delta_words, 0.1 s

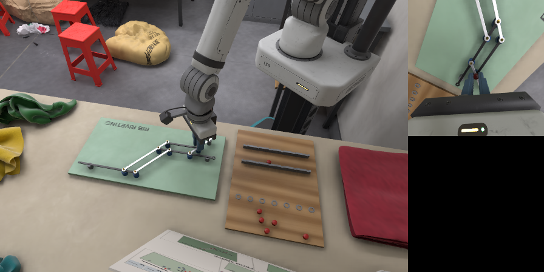R -2 604 461, 0 100 -1, -45 1 89, 11. Base. Camera 650, 2 77 63, 100 -2 0

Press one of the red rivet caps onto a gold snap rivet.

R right 1 down 7 away 1 tipaway 0 close 11 B500500500
